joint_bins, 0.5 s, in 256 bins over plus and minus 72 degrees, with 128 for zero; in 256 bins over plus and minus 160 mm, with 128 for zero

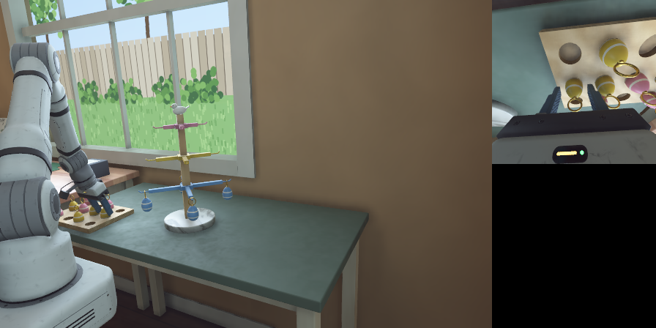R joints -45 40 109 -46 22 87, 503 357 45, 37 -1 -93, 2 100 0, 52. Torso joints 415. Camera -278 -691 487, 84 48 -24, 48 -88 -5

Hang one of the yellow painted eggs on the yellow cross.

128 130 127 126 127 130 71 128
